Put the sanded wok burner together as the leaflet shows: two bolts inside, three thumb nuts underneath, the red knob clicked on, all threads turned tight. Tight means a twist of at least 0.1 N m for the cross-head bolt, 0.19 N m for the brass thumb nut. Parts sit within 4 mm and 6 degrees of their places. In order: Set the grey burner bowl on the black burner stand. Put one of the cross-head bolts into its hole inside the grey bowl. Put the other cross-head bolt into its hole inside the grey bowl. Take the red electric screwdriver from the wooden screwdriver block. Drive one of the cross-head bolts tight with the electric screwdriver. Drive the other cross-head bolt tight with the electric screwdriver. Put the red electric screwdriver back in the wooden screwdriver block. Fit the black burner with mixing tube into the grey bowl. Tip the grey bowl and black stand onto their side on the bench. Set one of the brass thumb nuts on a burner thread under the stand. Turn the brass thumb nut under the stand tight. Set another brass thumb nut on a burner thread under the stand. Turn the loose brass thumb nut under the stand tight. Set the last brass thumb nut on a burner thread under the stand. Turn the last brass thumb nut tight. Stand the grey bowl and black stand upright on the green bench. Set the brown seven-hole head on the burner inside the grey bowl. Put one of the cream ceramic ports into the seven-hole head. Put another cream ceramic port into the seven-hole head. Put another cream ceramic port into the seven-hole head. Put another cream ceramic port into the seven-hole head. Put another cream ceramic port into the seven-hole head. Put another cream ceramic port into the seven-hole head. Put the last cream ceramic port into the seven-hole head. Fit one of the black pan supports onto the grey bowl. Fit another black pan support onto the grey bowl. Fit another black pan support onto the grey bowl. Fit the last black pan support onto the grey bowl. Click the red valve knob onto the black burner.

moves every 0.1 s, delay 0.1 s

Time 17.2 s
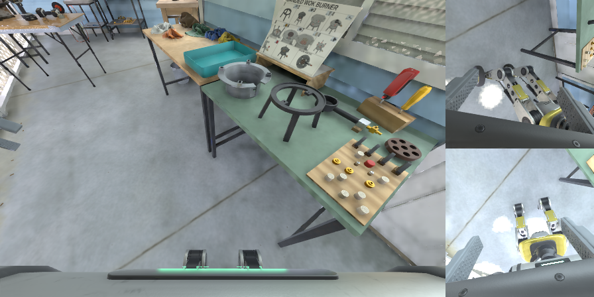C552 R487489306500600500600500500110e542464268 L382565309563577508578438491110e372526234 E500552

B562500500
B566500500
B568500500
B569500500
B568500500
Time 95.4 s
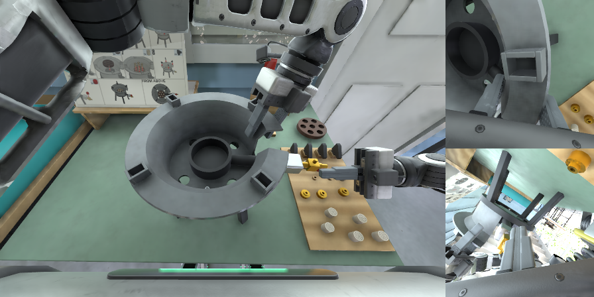C552 R563582295402521507510571430000e632535231 L522563310468593481588537531044e471503300 E500552

R501501500500499498500
R501501500500499498500e500496503
R500500500500499498500e501494504
R500500500500498498500
R500501500500498497500
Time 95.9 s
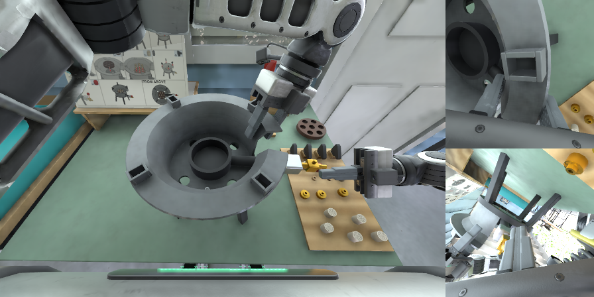C552 R563583295403524505514571431000e632534232 L522564310467593481588537531044e472503300 E500552

R500501501500497497500
R499501501500497497500
R498501501499497497500
R496501501499497498500
R495502500500496498500
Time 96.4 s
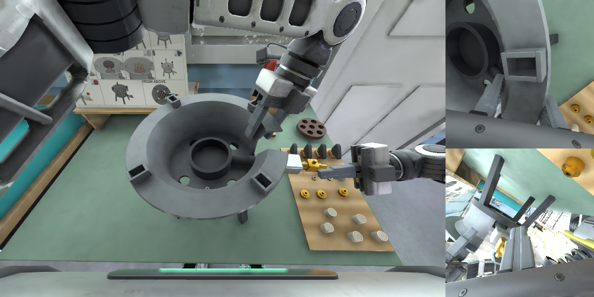C552 R563584296404529500521569431000e632532235 L522564310467593481588537531044e472503300 E500552

R495503500500496498500
R494502501500496498500e500500510
R493502501500496499500e499500512
R491501501500496500500
R490502501500496500500
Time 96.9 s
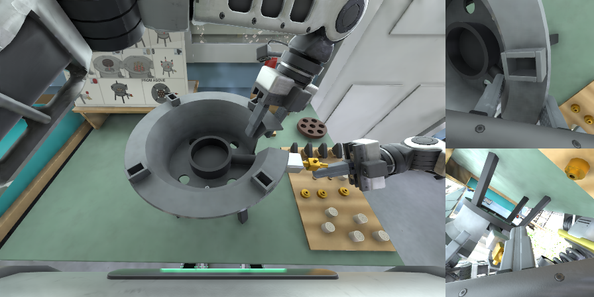C552 R559584296405531493528569433000e632530241 L522563310467593481588537531044e472503300 E500552

R489502500500496500500
R489502500500496501500
R488502500500496502500
R488503500500497502500
R489502500500498503500
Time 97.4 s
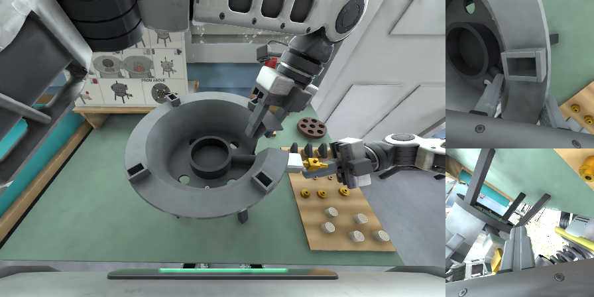C552 R553585296406529485532569435000e631529249 L522563310467593481588537531044e472503300 E500552

R489501501500499503500
R490501500500500503500
R491501500500500504500e499514498
R493502500500501504500e499520493
R495502501500502504500e497544477
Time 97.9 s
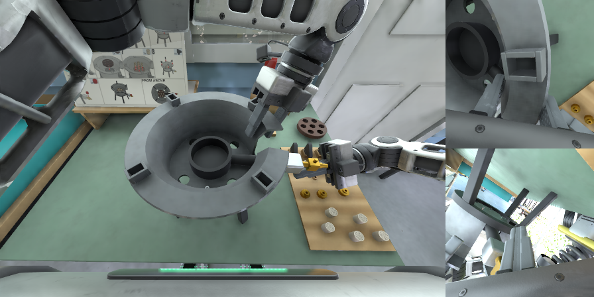C552 R548586296404524484528571435000e630534251 L522563310467593481588537531044e472503300 E500552

R496501501500503504500e496542477
R498502502499504504500e495538476
R502502502499506504500e495532475
R505504503499508504500e496527476
R506505502499508504500e497520479
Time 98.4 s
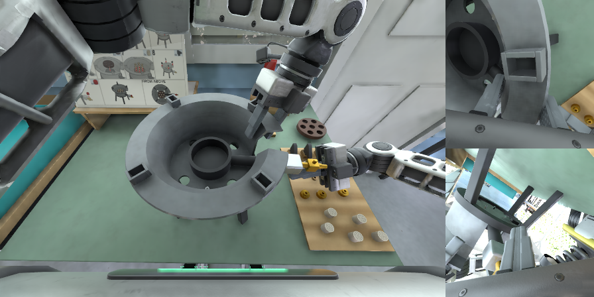C552 R546587297402518487522572434000e629548245 L522564310467593481588537531044e472503300 E500552

R505503501499506503500e497511485
R505502502500505502500e497508487
R507503501499505501500e498507487
R507503500499505501500e498506487
R507502500499504500500e498505488
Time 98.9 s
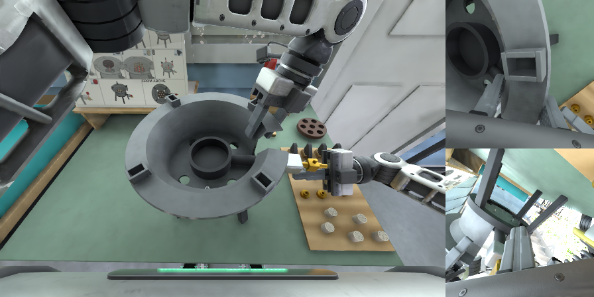C552 R549589297401514498511571431000e628555236 L522563310467593481588537531044e472503300 E500552

R507502500499504500500e498504489
R508503500499504500500e499503490
R507503500500504500500e499502491
R506502499500503500500e499501492
R505501499499502500500e499501493
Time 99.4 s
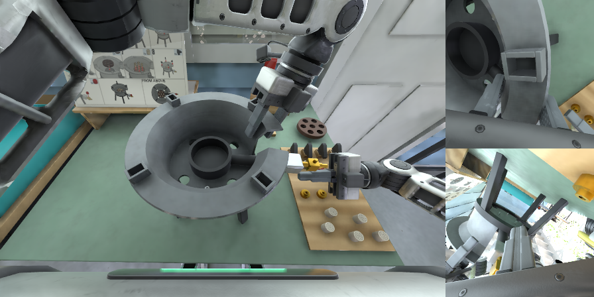C552 R553590297401514505506571430000e627556230 L522563310467593481588537531044e472503300 E500552

R504502499499502500500e499501495
R503501500e499500496
R501500500500501500500e500500498
R500500500
hold
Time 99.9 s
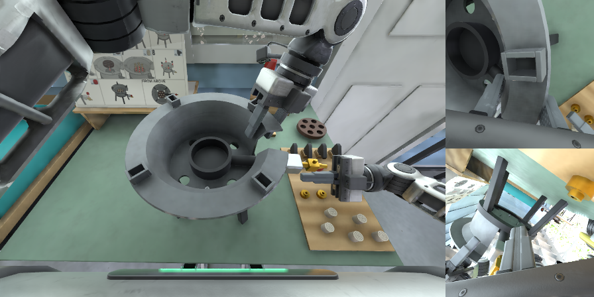C552 R555591297401514508504570429000e626557228 L522563310467593481587537531044e472503300 E500552

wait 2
R500501500
Re498499500 L500501500e497496502
Re497497500 Le497494503
Re495496501 Le498492503
Re494496501 Le498491503
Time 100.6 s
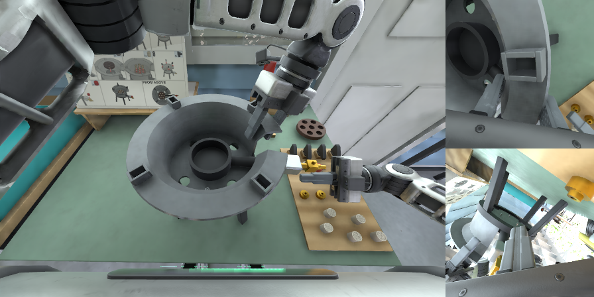C552 R555593297401514508504570429000e626558228 L522565310467593481587537531044e472504301 E500552

Re494494501 Le498490503
Re494494501 Le498490503
R500500500e495494501 Le498491503
Re496495501 L501500500e498493502
R500500500 Le498496502
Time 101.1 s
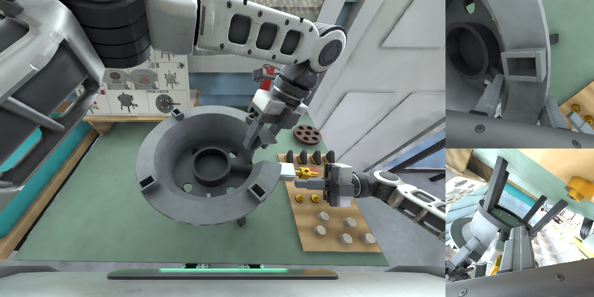C552 R555601297401513508504570429000e623564229 L522574310467593481587537531044e472508302 E500552

hold
hold
L500500500
L497497500500500496500
L493493501500500494500
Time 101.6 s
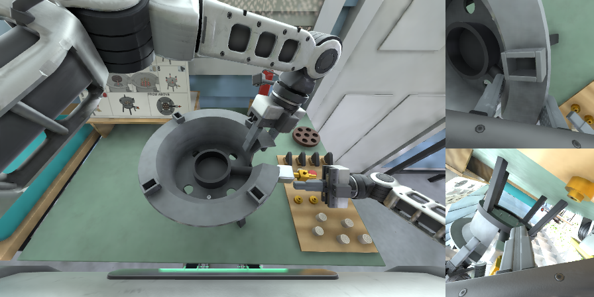C552 R555604297401514508504570429000e622565229 L522576310467593481588537531044e472509302 E500552

L487487501501500491500
R496498499 L480480502501500488500
R485498500 L473475502501500486500
R471498501500500500500 L470473502501499485500
R459498502500500502500 L467474502500499485500e441485500
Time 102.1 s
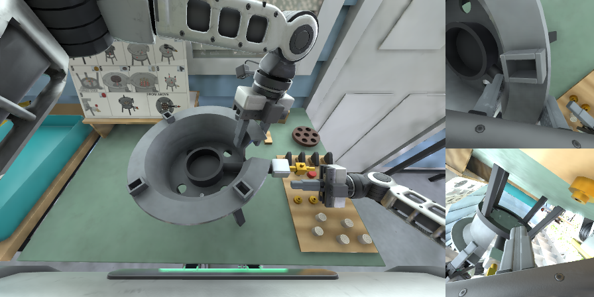C552 R551604297401513508504570429000e621566229 L516571310481596479592525530045e459506304 E500552

R451498503501500502500 L465475502500500485500
R447498503501500502500 L463477502500500484500
R446497503500500502500 L461479503500500484500
R447497503500500502500 L461481503499499484500
R448498504501500502500 L461484503499499484500
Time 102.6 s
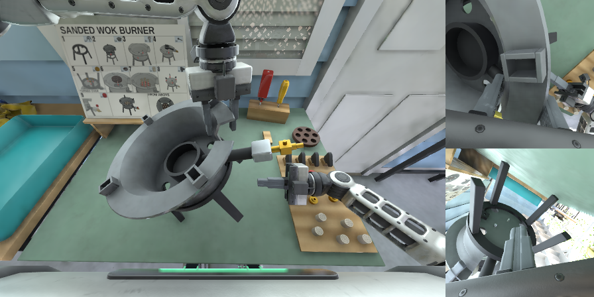C552 R525603299401509508501570429000e613578233 L500560312506597478595501530044e430503303 E500552

R448499505500500502500 L463487503499500485500
R448498504500500502500 L465490502499500485500e451512477
R448499504500501502500 L469493502500499486500
R449500504500501502500 L473495502500499488500
R449500504500500502500e470515520 L478497502500500490500
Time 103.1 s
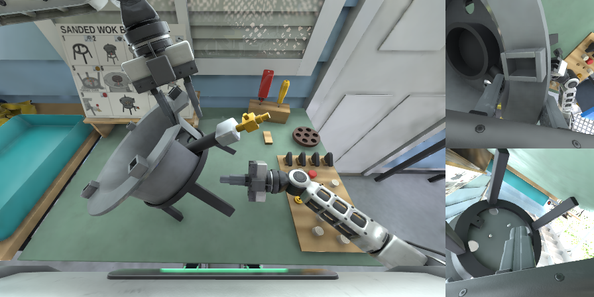C552 R497602302400505508498571429000e600589242 L482554313529593477593479531044e405508293 E500552

R449500504500500502500 L483498501499500491500
R449501505500500502500 L489499501500500492500
R451501505501500502500 L495499500500500494500
R457500508502502501500 L501500500
R464498512503503501500
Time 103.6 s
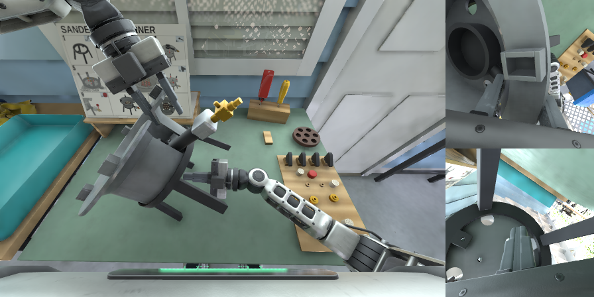C552 R470602304400501508495571430000e581597251 L474554314538589475590470531043e395513286 E500552

R472498514503504501500
R479498514503504501500
R489499509502502501500
L505500500
hold
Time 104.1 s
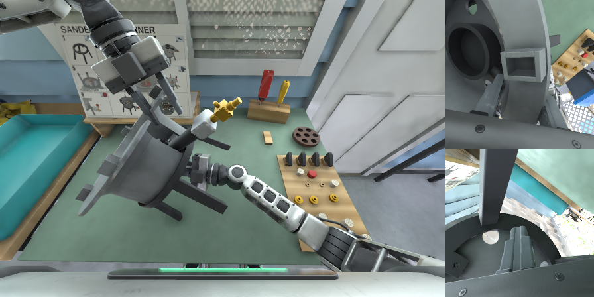C552 R458601310401498513490574434000e568599256 L474554314538589475590470531043e395513286 E500552

hold
hold
hold
R502500500
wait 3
R487498505500500499500
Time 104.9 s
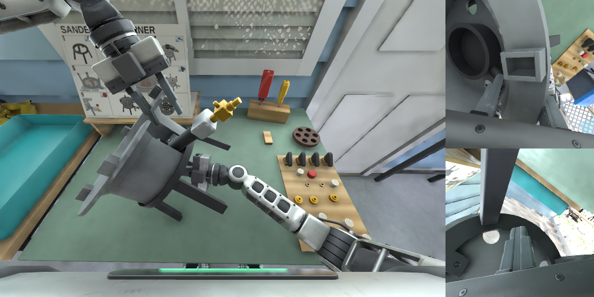C552 R459602310401498513490574434000e568599256 L473554314538589475590470531043e395513286 E500552

R476496510500500498500
R478497509
R488500504 L504500500
R491501502500500499500 L502499500501500494500
R489502502500500497500 L497499501500500492500
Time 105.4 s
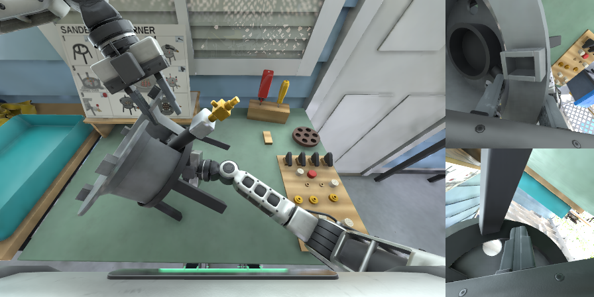C552 R452601313401500512492574434000e562598260 L473554314537590475591471531042e394513285 E500552

R485505502499500494500 L488499501500500488500
R481507502499500492500e496491522 L481500502500500486500
R479510503498501491500e494489526 L474501502499500483500
R477512503498501490500 L472502502499500481490
R477514503498500490500 L472504503499500480500
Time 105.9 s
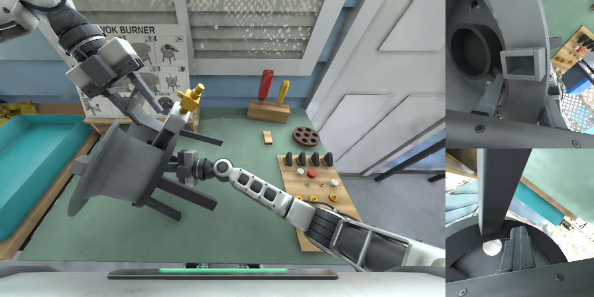C552 R448604313401510512500574433000e563595267 L461554315550583474585458531042e385519276 E500552

R479514503498500490500 L474505502499500479500
R480514503499501490500 L478505502499500480500
R482514503499501491500 L483504502500499481500
R485511502499501493500 L492500501500499483500
R487508502499501495500 L499497501500499486500
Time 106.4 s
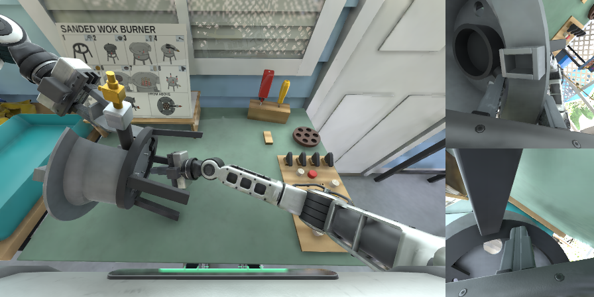C552 R442612313405529511513572432000e560590276 L440561316570566473572438532041e379527263 E500552

R489505502499501497500 L505493501499500488500e499501499
R490504502499501498500 L509491501499500489500e500500501
R490503502499501498500 L511490500499499490500e500500501
R489502501 L511489500499499491500
R490501500500500499500 L510489500499499491500
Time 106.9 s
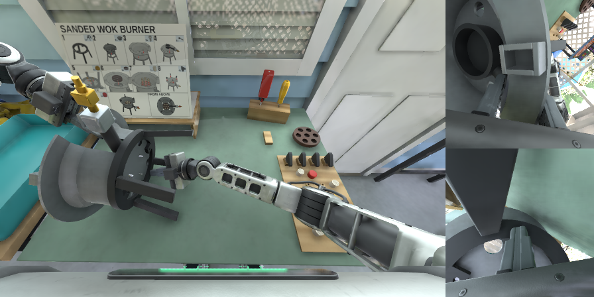C552 R441615314407536511518570431000e558589277 L432565316577558472564430532041e378529260 E500552

L507491500499499491500
R490501500 L504493500499500491500
L501496500499500492500
L501496501500499493500
hold
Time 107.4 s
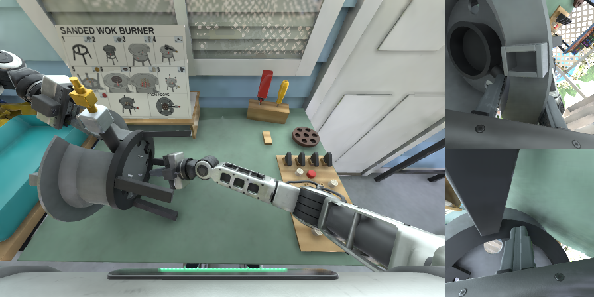C552 R440616314407536511519570431000e555589277 L431565317580552472559426532042e377530261 E500552

hold
R502495499 L501497501500499494520
R515488497
R536482496
R551477494500500499540e551498496 L499498500
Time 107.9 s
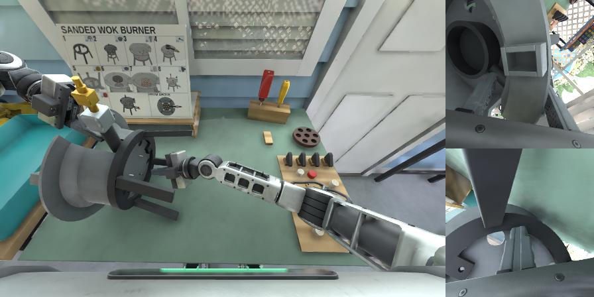C552 R444612313407536511519570431000e559589277 L432564317582549472556424532062e378530261 E500552

R557476492501497496540e556490500 L489492504
R559479490502494491533e555481503 L477485508500500500482
R562488489504491486500e553473505 L471476511501503501500
R566497487506488482500 L472469512503506501500
R567506486506486478500 L487461510506510502500
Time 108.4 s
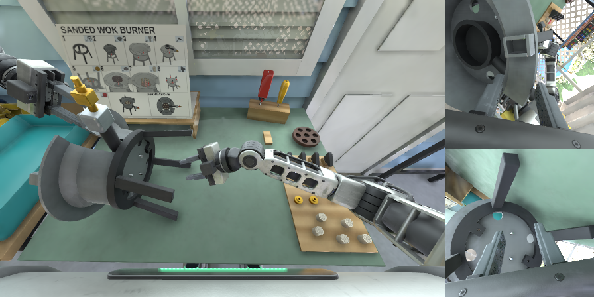C552 R475603309413550505535569436042e586582277 L422556320582549471556423530044e378529263 E500552

R568511486507485476500 L506456507509514503500
R569513486507483475500 L527455503511519505500e515479525
R570513485507483474500 L543460499513523506500e518476527
R570512486507483473500 L553469495515527506500e521479527
R570511487508483473500 L558478493516528506500e524480527
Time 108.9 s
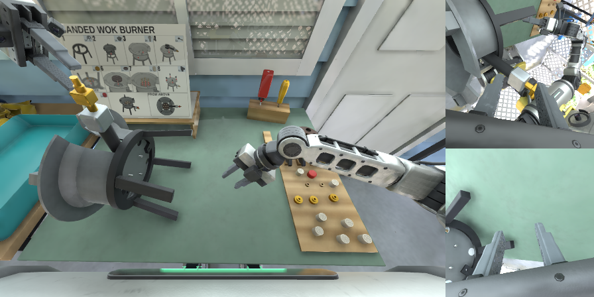C552 R511608302444582494577550461042e607566276 L433535322566562457567426495044e385520275 E500552

R571509488507483473500 L560488492517529506500e528481528
R572507488507484475500 L561495491518531506500e532483528
R571506488506486477500 L561502490519531506500e537486530
R568504488505487480500 L561506491519531507500e541486528
R559502490504490484500 L560511491518531507500e545484525
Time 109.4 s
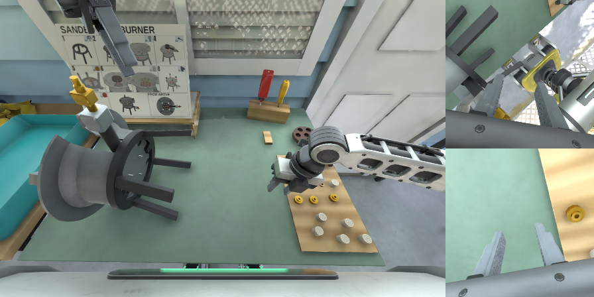C552 R548612296486599497599514490042e620552269 L465531318531583454555445437044e401511291 E500552

R547501492503493489500 L560514492518531506500e548480520
R528507495501496494500 L559517492518530506500e552478516
R511513498 L559519492517529506500e555483513
R503511500500500499500 L560520493516527506500e559490511
L561519493515525505500e562493507
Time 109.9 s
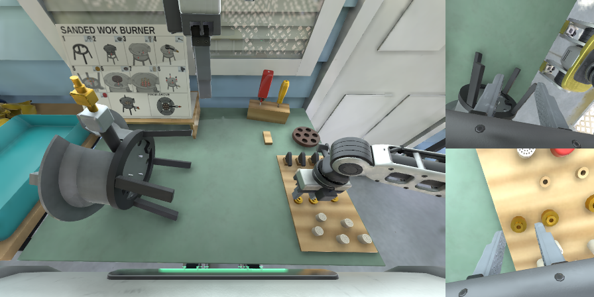C552 R565616293500600500600500499042e627545258 L497540313498597476513476404044e428501301 E500552

L562516493514522504500e563494501
L559512493512519504500e562495495
L549506495509514502500e552497492
L536501497505509501500e537499492
L518499499502504500500e520499495
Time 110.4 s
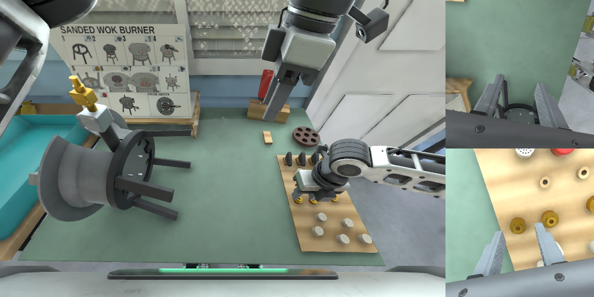C552 R565616293500600500600500499042e626546258 L526546310486599500479497402044e461498301 E500552

L506500500501501500500
hold
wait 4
R499500500
hold
hold
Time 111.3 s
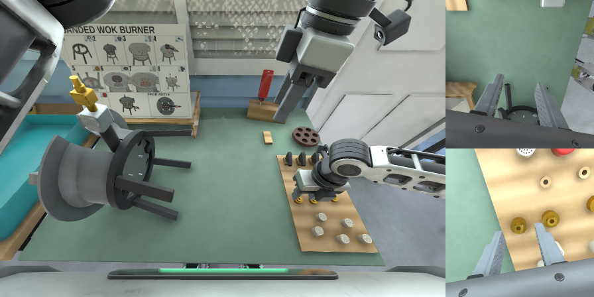C552 R565616293500600500600500499042e626546258 L530546310486599501477498403044e466498300 E500552

hold
R499507500
R499515500
R500518499
R500516499
R500509500
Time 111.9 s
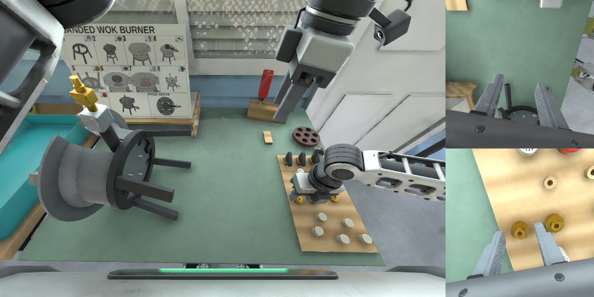C552 R565621293500600500600500499042e626548259 L529546310486599501477498403044e466498300 E500552

R500503500
hold
R500500500500500500460
R500500500500500500460
R500500500500500500475
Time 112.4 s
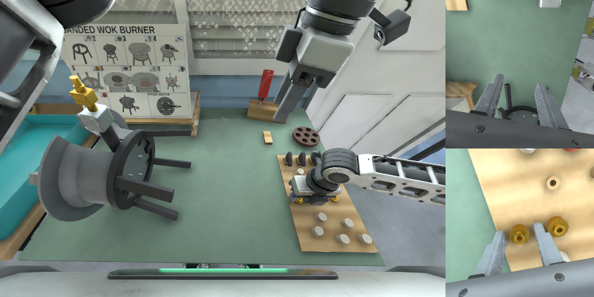C552 R565624293500600500600500499025e625549259 L529546310486599501477498403044e466498300 E500552

hold
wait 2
R500490500
R497479501500500502500
R489471505501501510500
R479467508502502519500
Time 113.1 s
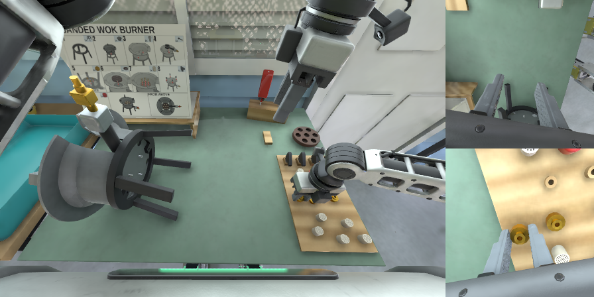C552 R563618293497600500600503499025e626547259 L529546310486599501477498403044e466498300 E500552

R472464510503503527500
R470462511504503533500
R471462512504503536500
R473463512505503537500
R474465511505503536500
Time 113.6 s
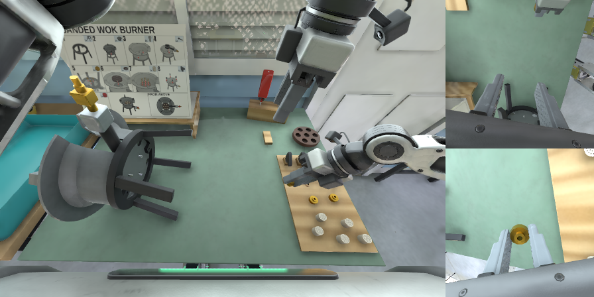C552 R549598299446584507584555496025e631537249 L529546310486599501477498403044e466498300 E500552

R476465511504504535500
R478464511504504534500
R479464511504503534500
R484471509504503527500
R489479507503502518500
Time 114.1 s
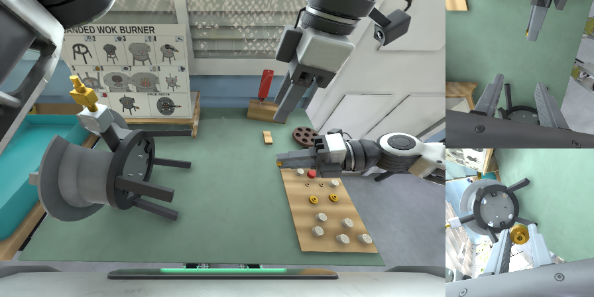C552 R537580304408535517536593498025e632535243 L529546310486599501477498403044e466498300 E500552

R491484504502501513500e498512501
R491485503501500511500e497520498
R492487503501501511500e496524495
R493487504501501511500e495526494
R491482506502501513500e493530495
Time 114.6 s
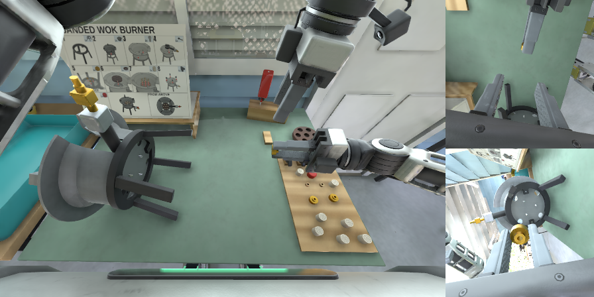C552 R533572307403513520513599500025e631543243 L529546310486599501477498403044e466498300 E500552

R485471509502502519500e487541497
R484465510502502520500e483545498
R490469506502501513500e488528499
R496479502e496510499
R499490500e499502499
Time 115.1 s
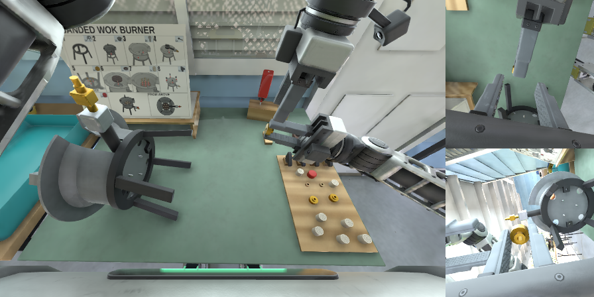C552 R527557310403487522487599503025e624561242 L529546310486599501477498403044e466498300 E500552

hold
hold
hold
L498508501
L497516501501499499500
L496520501
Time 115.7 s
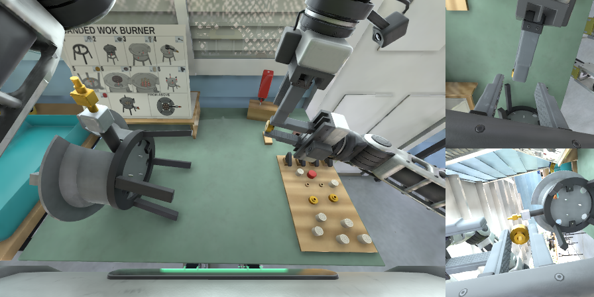C552 R527556310403486522487599503025e624562242 L529547310486599502477498403044e466498300 E500552

L496520500501500500500
L497519501
L498516501
L499509500
L499503500
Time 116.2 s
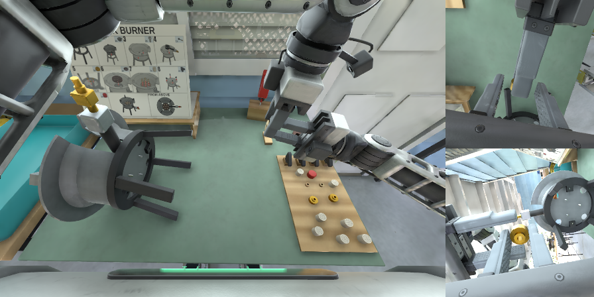C552 R527556310403486522487599503025e624562242 L528557310486599503478500402044e463503303 E500552

hold
L500500500500500500460
L500500500500500500460
L500500500500500500467
hold
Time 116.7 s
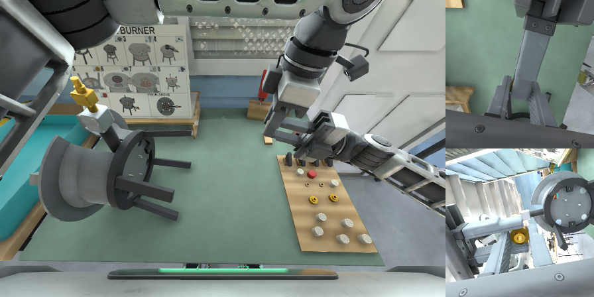C552 R527556311403487522487599503025e624562242 L527558310486599503478500402025e463503303 E500552

R500500500500500500515
hold
hold
hold
R503500499
R517502496e503498486
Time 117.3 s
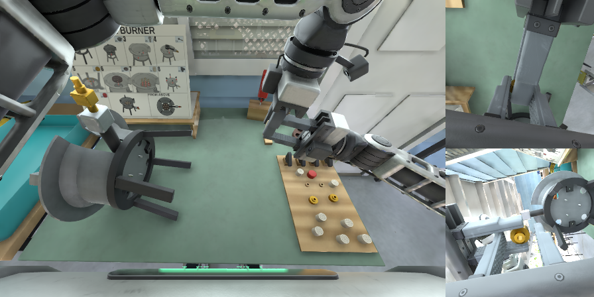C552 R527556311403487522487599503040e624562242 L527558310486599503478500402025e463503303 E500552

R530504493e503497475 L500500500501496500500
R528505493e501500476 L501499499503479499500
R519503495e498503483 L500499499506459499500e500490496
R509502498 L500500500507449498500
R503500500 L500500500507448498500e501489495
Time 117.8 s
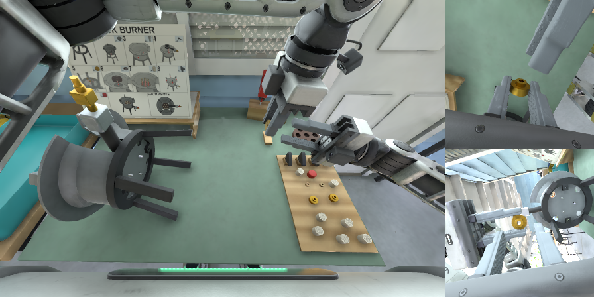C552 R538557308403487522487599503040e625561232 L527558310486599503508504400025e463501302 E500552

L500500500507448498500
L500500500507447499500
L500500500507447498500e502488494
L500500501508447498500
L500499500508447498500
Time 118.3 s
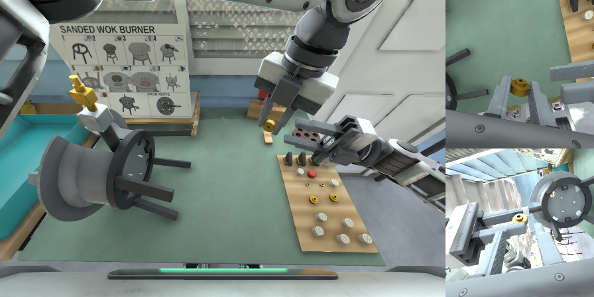C552 R538557308403487522487599503040e625561232 L527558310486599503587513452025e464496300 E500552

L500500500507447498500e503488493
L500500500507447498500
L500499500507448498500
L500500500507448498500e505488491
L500500500507447499500
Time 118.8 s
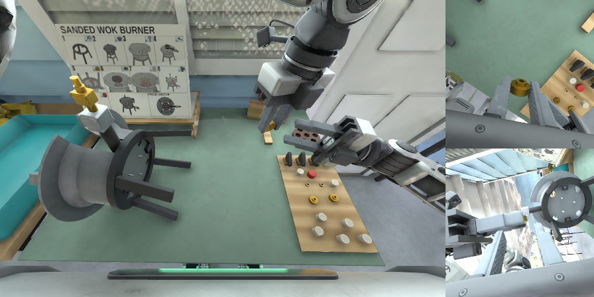C552 R538558308403487522487599503040e625561232 L527558310486599503588511546025e465490296 E500552

L500499500507447499500
L500499500507451498500e505488489
L500500500505469499500
hold
L500500500500498500500
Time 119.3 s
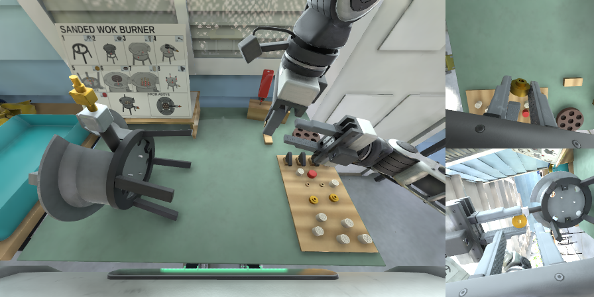C552 R538557308403487522487599503040e625561232 L527558310486599503524500597025e468484291 E500552

hold
hold
R490499501500500501500e494510503
R481498503e489520508
R478497504500500501500e487522511
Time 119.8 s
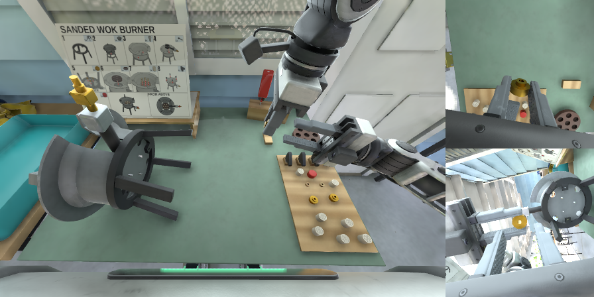C552 R537558308403486522487599503040e624563232 L527558310486599503522500598025e468484291 E500552

R480498505500500501500e487520511
R482498504e488517510
R484498503e489514508
R490498502e493508505
R497499501e498503502
